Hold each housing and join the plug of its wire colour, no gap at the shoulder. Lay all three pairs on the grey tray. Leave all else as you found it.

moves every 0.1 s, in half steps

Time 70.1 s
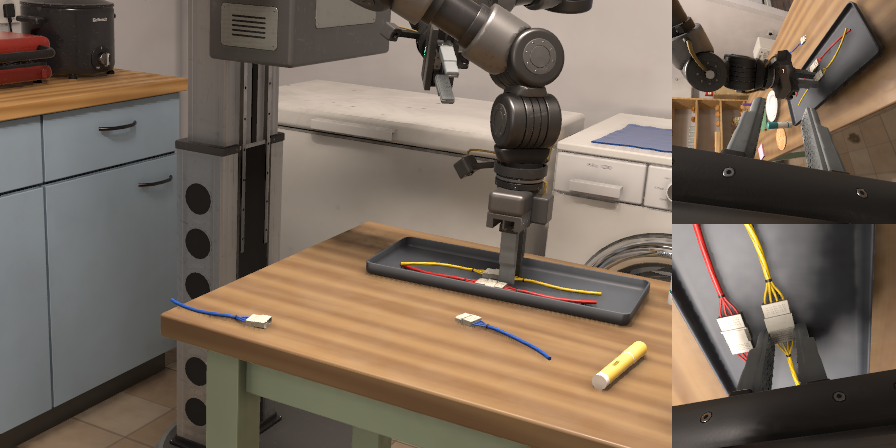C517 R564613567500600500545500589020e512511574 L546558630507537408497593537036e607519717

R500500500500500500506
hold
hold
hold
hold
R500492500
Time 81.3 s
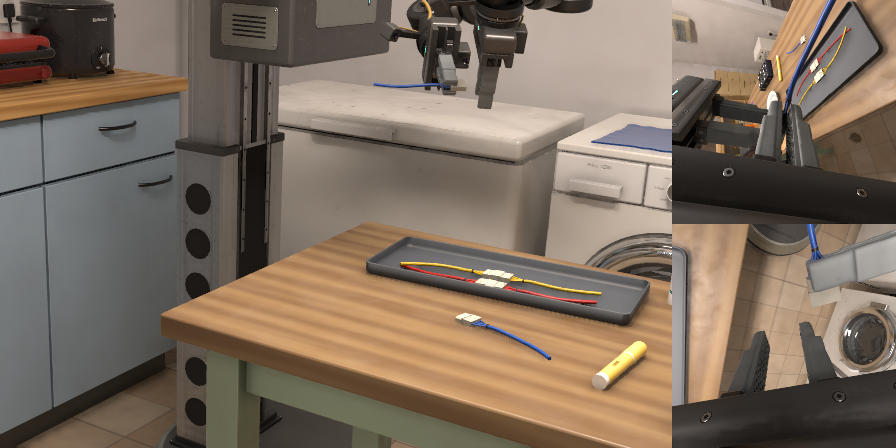C517 R558562620498594533503467594031e503484573 L546558630507537407499593537006e607519717

R486548380485526507500e470512479 L498500500502510472500
R486550376485528507500e471512482 L500498500504520448500
R486550374485528507500 L500498500506530426500
R484550376485528507500 L500500500507536412500
R484550376486528505500 L500500500508540402500e497462490
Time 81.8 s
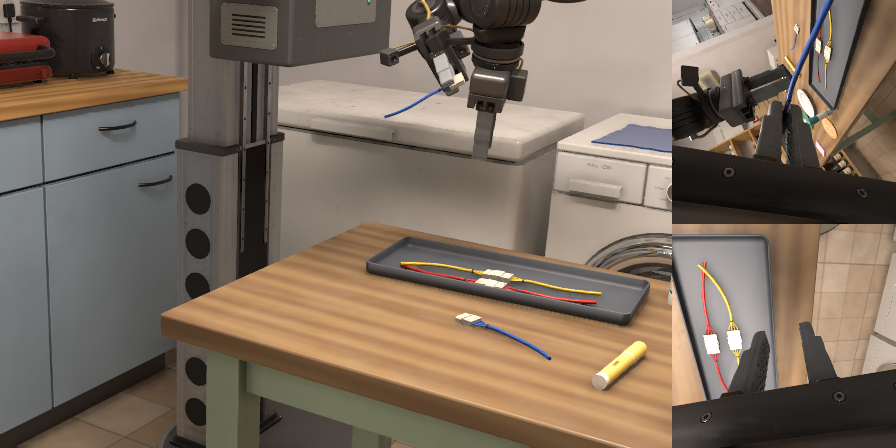C517 R554576587498598522529479593031e496489568 L546558630507537408559573534006e606514716

R486550376486528503500 L500500500508540398500
R486550374486528503500 L498500500508542398500
R486550374484528503500 L498500500508542398500
R488548377484528503500 L500498500508540400500
R488550377484528503500 L502500502508540398500e487460487
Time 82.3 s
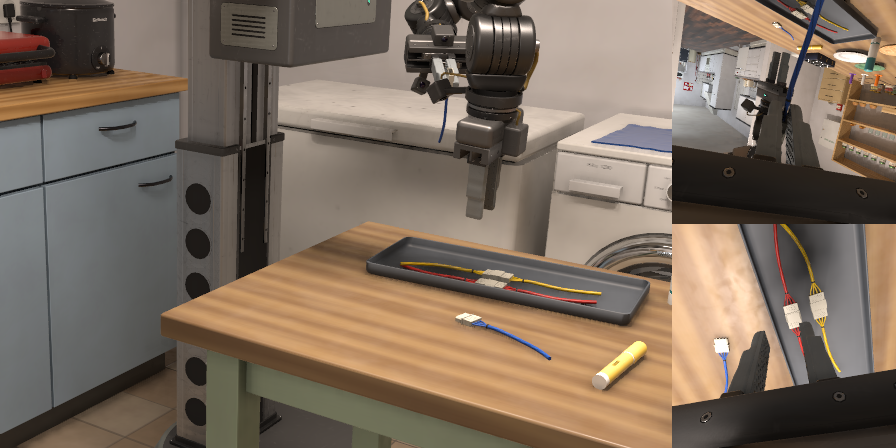C517 R550587557499599511550491586031e495497566 L546558630508537408600499508006e604505713

R486554378486528501500 L500500502508542398500
R488558381486528499500 L500500500508542396500
R492558401488522499500 L500500500508542398500
R494554431490516499500 L500500500508540398500e481456486
R497540462 L502498502508538404500
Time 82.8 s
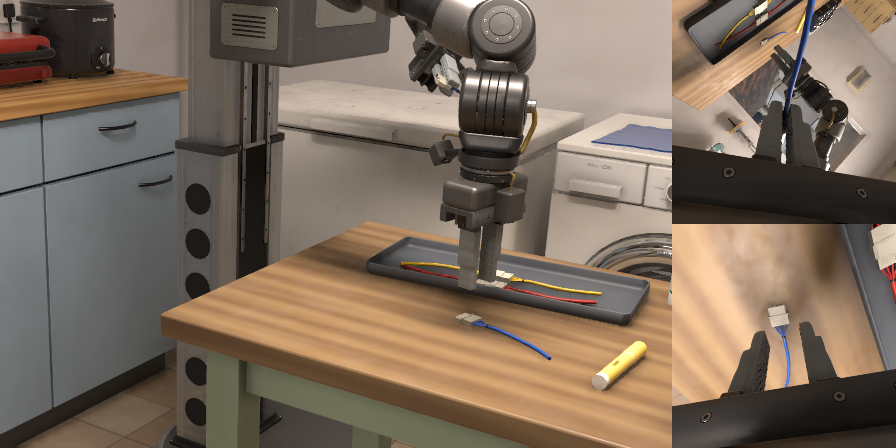C517 R547603529500600501568499573031e503511569 L546558630508537407546416470006e600496710

R501522484496504500500e515530509 L500498502509534414500
R500510496e505520506 L498500502507526436500
L500502502503516462500
L502500500501508482500
hold
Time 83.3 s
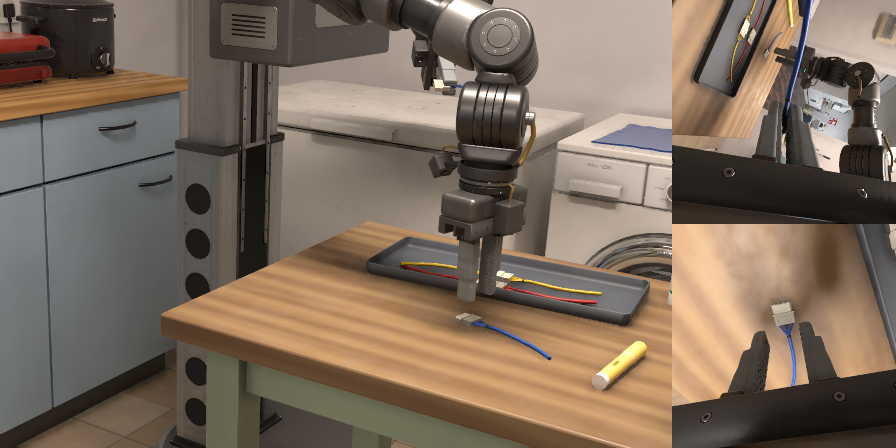C517 R547605528500600500569500572031e505515570 L546558630507538408503407462006e597490708

hold
hold
hold
hold
R502504500
R502512500
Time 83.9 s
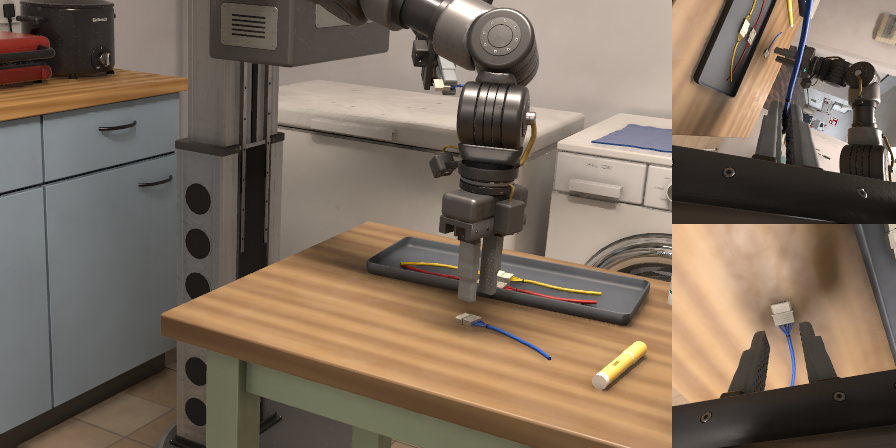C517 R547606528500600500569500572031e506515570 L546558630507538408503407462006e597489707

R500526500
R500536500500502500500
R500536500
R500530500
R502518500
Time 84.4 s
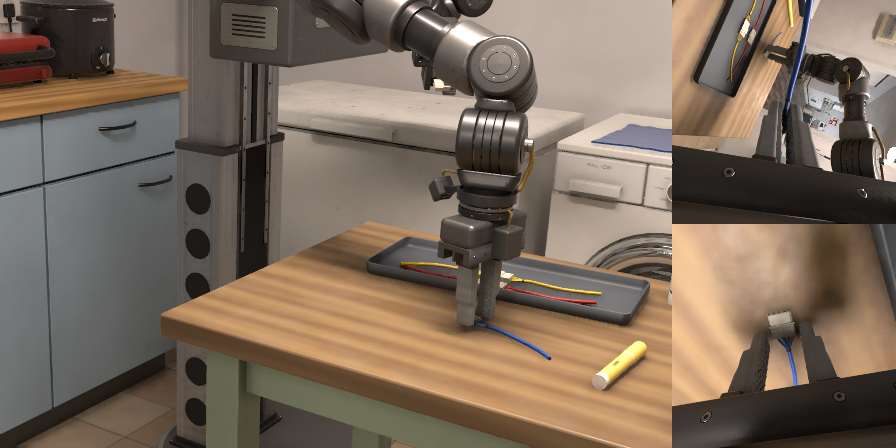C517 R547614528500600500570500572031e508522572 L546558630507538408503407462006e597489707

R500508502500500500469
hold
hold
hold
hold
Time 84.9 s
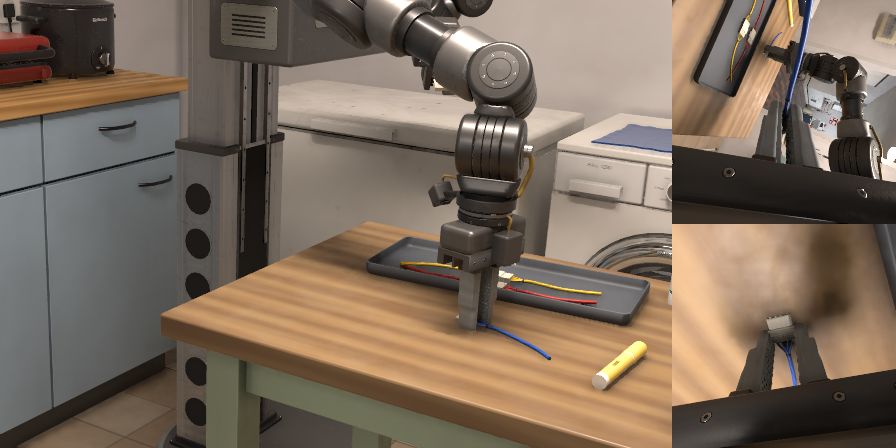C517 R547615528500600500570500572020e508523573 L546558630507538408503407462006e597489707

hold
R500498500
R500492500
R500482500
R500456500
R498430502500502500500
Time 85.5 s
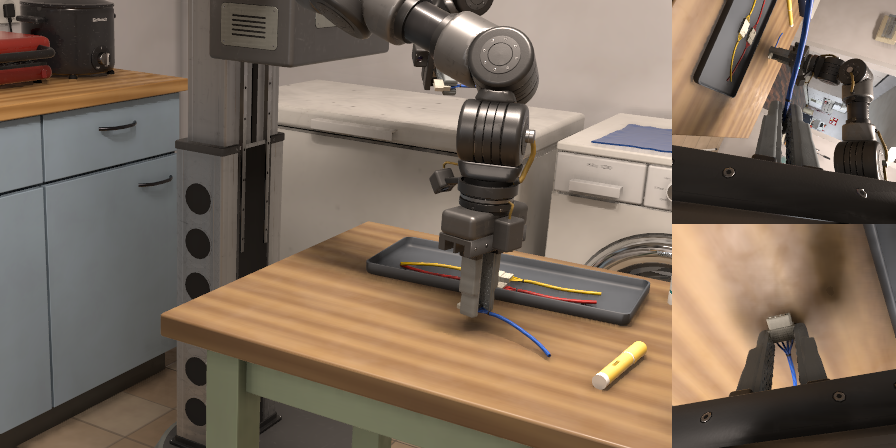C517 R547608528500600500570500572020e507519571 L546558630507538408503407462006e597489708

R497412514502508500500
R491408531504518500500
R487418561506538500500
R479432589510556503500e430442474
R475446606512568505500e431442480
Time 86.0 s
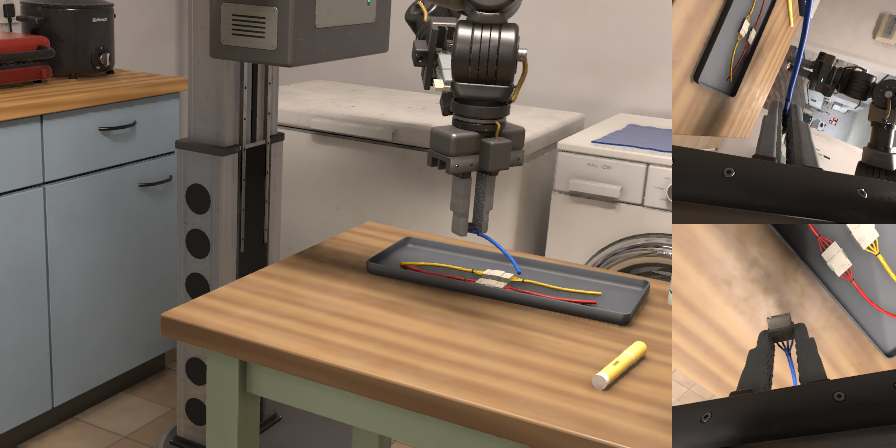C517 R545589539500600503586498551020e493502565 L546558630507538408503407462006e597489708

R472456618515574507500e441450487
R472460624515578509500e448458492
R470462624515578511500e456468494
R472460622515576513500e464470497
R472460622515576515500e472480498
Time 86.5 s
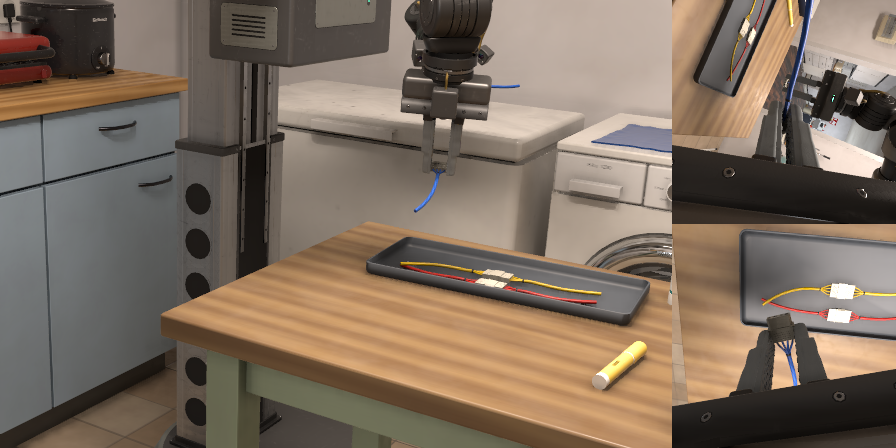C517 R537577574499599516597504478020e479491562 L546558630507538408503407462006e597489708

R472460622515576517500e476476500
R472462622515576517500e482476503
R472460624514578521500e486482501
R472460624514576523500e496490502
R472460624514576525500e502490502
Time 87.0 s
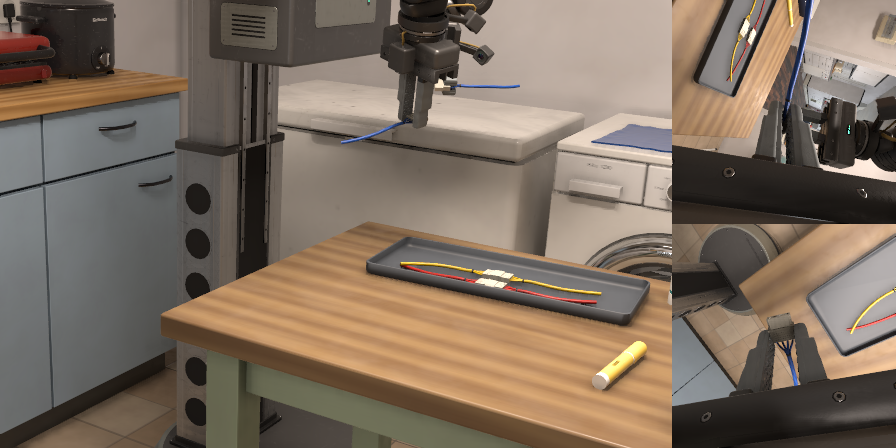C517 R529566606498596527558523422020e475486563 L546558630507538408503407462006e597489708

R478460621514572525500e510486505
R489464611514566523500e523494508
R504468599512558523500e537496509
R518478570509540517500
R529488542505522510500
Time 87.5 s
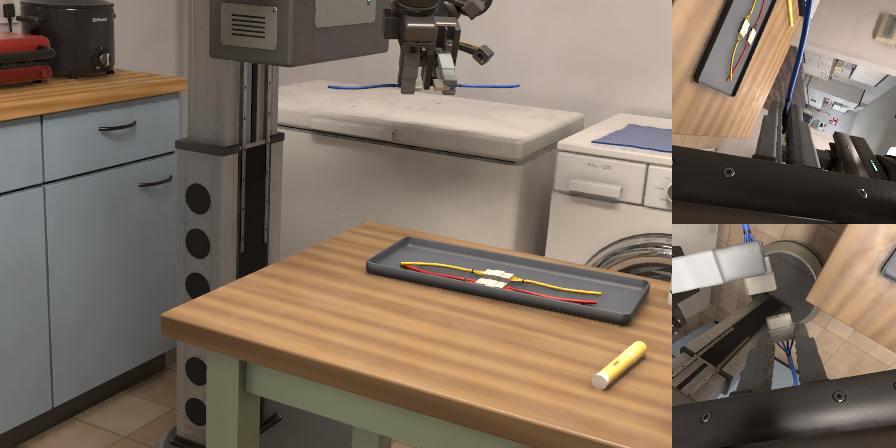C517 R530558629497593536510536407020e482484565 L546558630507538408503407462006e597489707

R524496520504510504500
R513498507
hold
R500500500
hold
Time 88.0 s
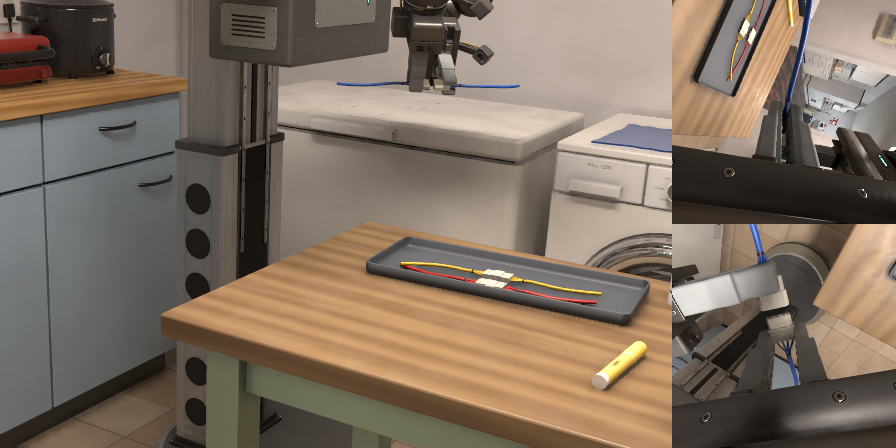C517 R532558631497593537507537408020e485484566 L546558630507538408503407462006e597489708

hold
hold
hold
R502500502
R504500502498500500500
R506500502
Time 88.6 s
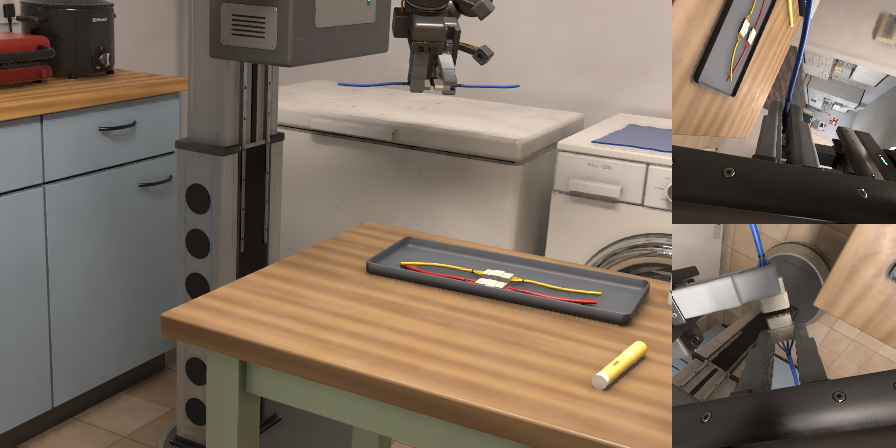C517 R533558631497593537507537407020e486483566 L546558630507538408503407462006e597489708

R508500501
R508500501
R506500500 L496500500
R506500502500500498500 L494500500
R508500503 L492500499500502500500
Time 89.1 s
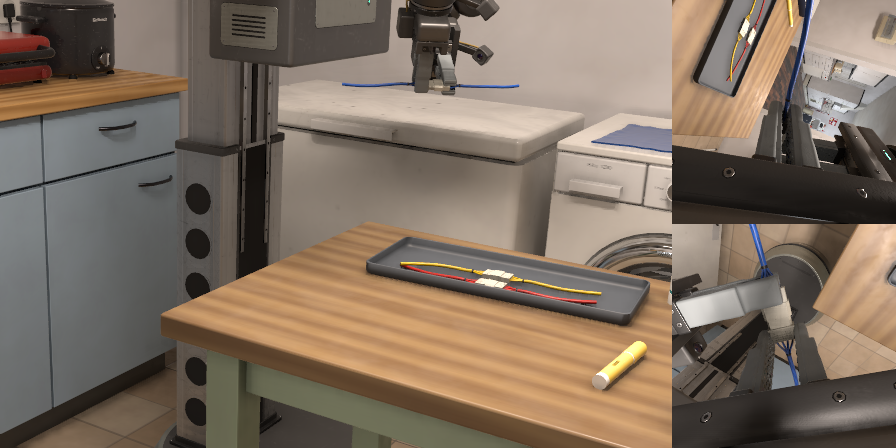C517 R534558631497593537507537407020e488483567 L546558630507538408503407462006e597489707

R512498503500502496500 L490500499500504502500
R516498503 L486500499
R520496506500502494500 L480498500500506504500
R524496506501502492500 L474498498500508504500
R528496506501502490500 L470500498
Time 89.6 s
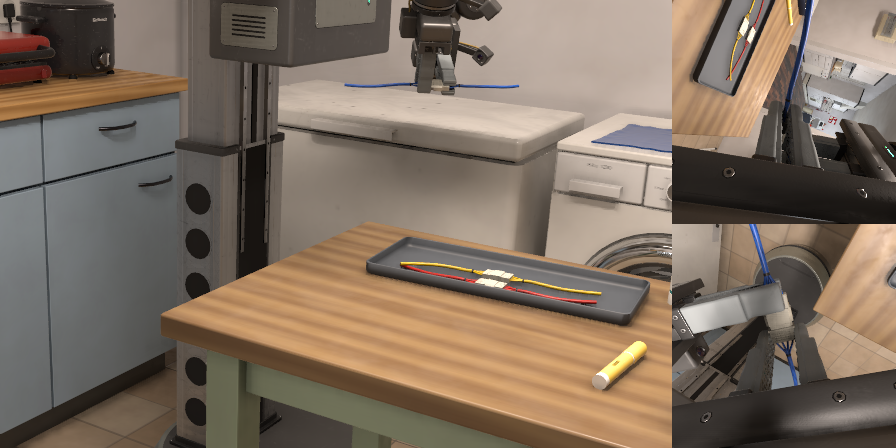C517 R535558631498593536507536407021e489483567 L546558630507537407503407463006e598491708

R532496507 L466500497500510504500
R530496506501502490500 L468500497
R532494507 L466498497
R528494506503504488500
hold
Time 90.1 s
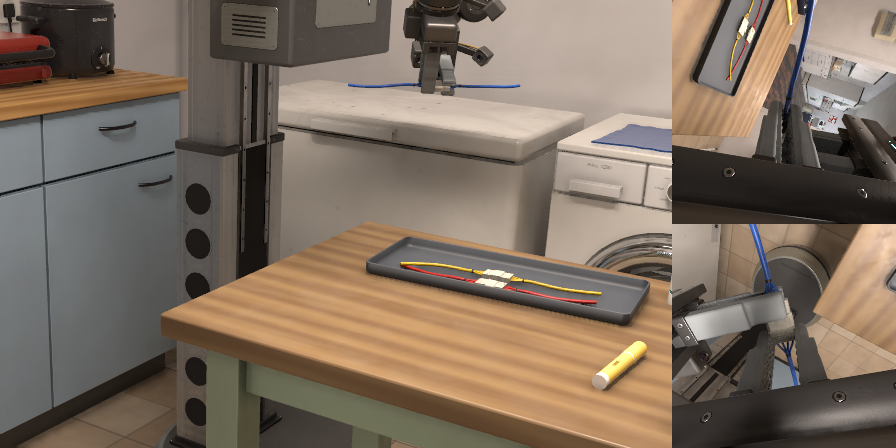C517 R537558632497593536507536407020e490483568 L545558630507537407502407463006e599492708

R522494504503502490500 L470498498502508506500
R520496504501500492500 L480498498502506504500
R514496503500500494500 L488498499500504502500
R506498500500500496500 L494500502500502502500
R500498500500500498500 L498500502500500502500
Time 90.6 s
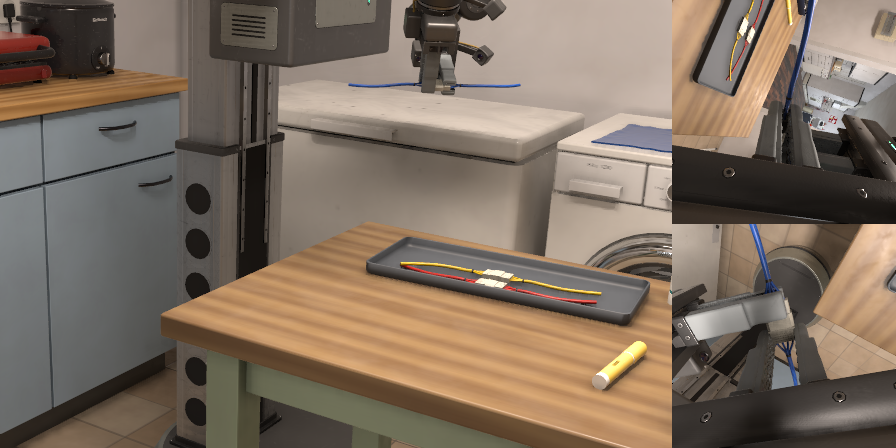C517 R537558632498593536507536407020e490483568 L546558630507537407502407463006e598492708

R496500498500500500500 L504500500500498500500
R496500498 L506500500
R496500498500498502500 L508500501502498500500
L508500503
R494500500
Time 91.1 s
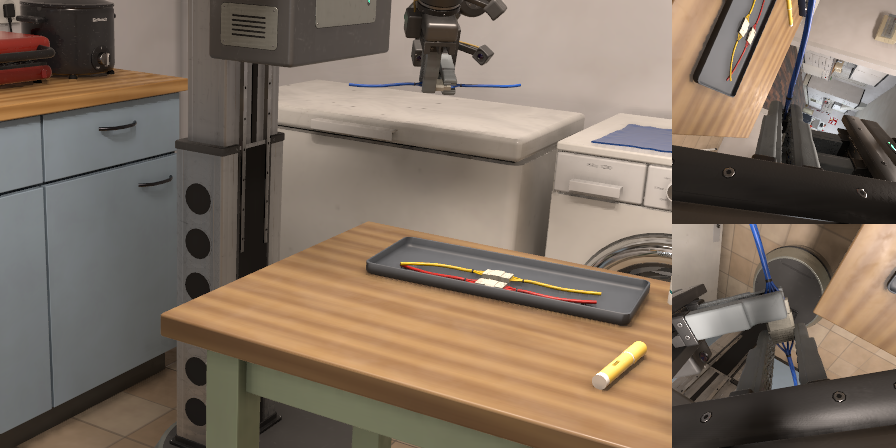C517 R537558631497593537508537407020e490483568 L546558630507538408503407462006e597490707

hold
hold
R496500500500500500500 L502500502
R498500500 L500500502500500500530
L498500500
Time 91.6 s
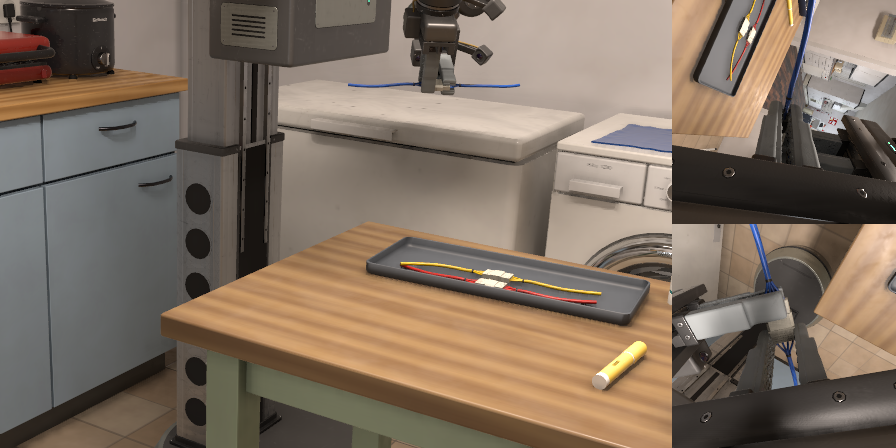C517 R537558631498593537508537407020e490484567 L545558630507538408503407462013e597490707

hold
hold
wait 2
R500500500
R500502494
R499506486
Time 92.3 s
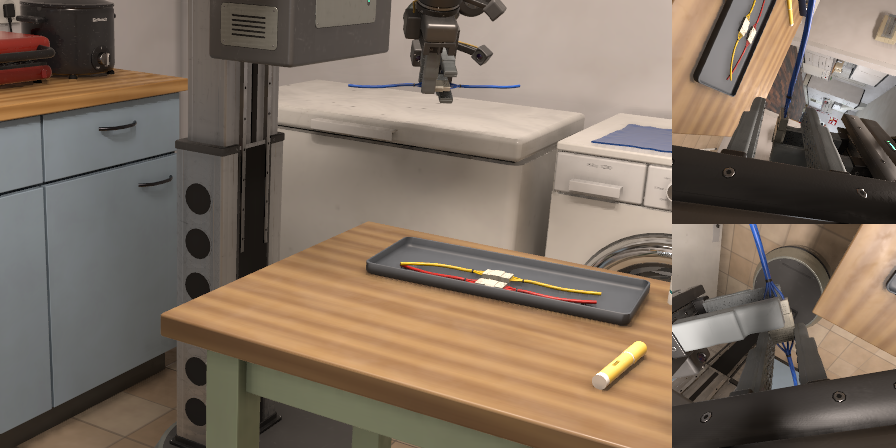C517 R537558631497593537508537407020e490484567 L545558630507538408503407462036e597490707

R498512470500502500500
R502520452498504500500
R511528437494508502500e488506495 L500500500
R524536428488516505500
R543542417479524506500
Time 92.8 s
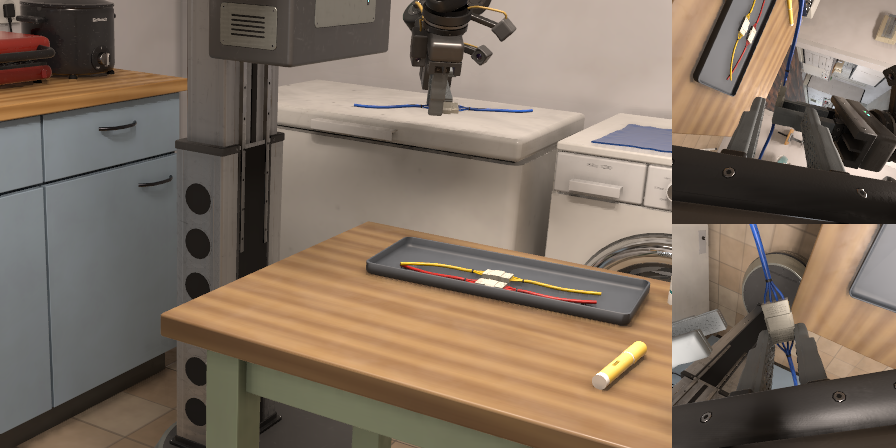C517 R539564617498594533501533406020e487486566 L545558630507538408503407462036e597490707

R556548406475532508500
R560554399471536508500 L504500502
R561556397470538504500e547512516
R558562400472538502500e551520518
R556568406474536500500e549530516
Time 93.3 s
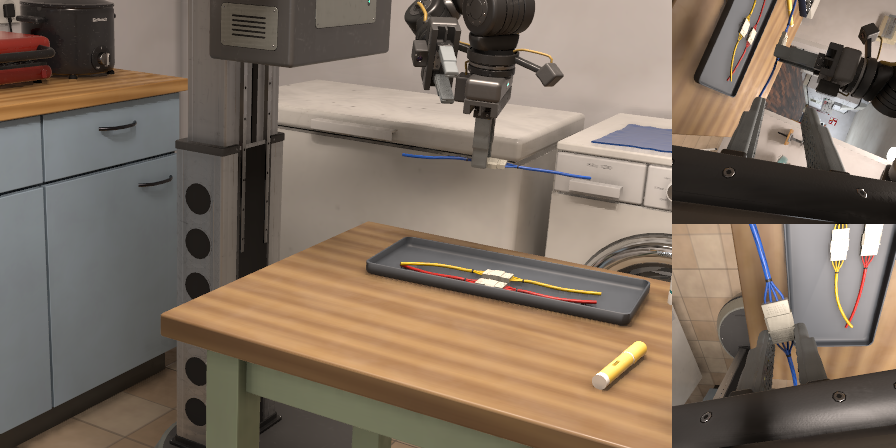C517 R556581589499600509466508406020e499490569 L546558630507538408503407462036e598490708

R542574429480526500500 L500498500
R530574452486518499500
R516566477
R506552495496504498500
R500532500
